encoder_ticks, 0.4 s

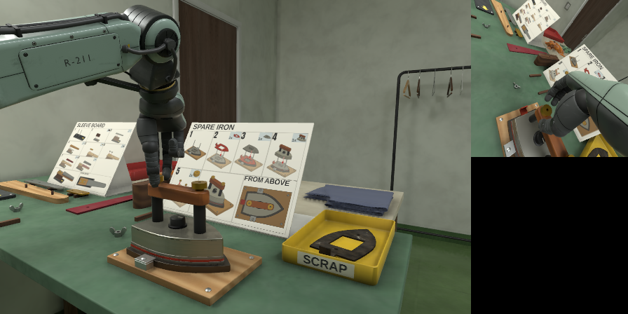R joints 17 13 98 27 -84 -44, 619 -57 1005, 1 0 -100, 86 50 1, 45, tips 19 24 149, 31 88 150, 8 89 150, -13 48 79. Torso joints 823. Base. Camera 165 -450 1108, 89 44 -12, 44 -90 0
2243,2196,3158,2350,1095,1548,45,19,24,149,31,88,150,8,89,150,-13,48,79,823,0,0,2048

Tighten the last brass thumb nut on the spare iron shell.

2240,2194,3162,2349,1092,1552,45,19,25,149,31,88,150,8,89,150,-13,48,79,823,0,0,2048
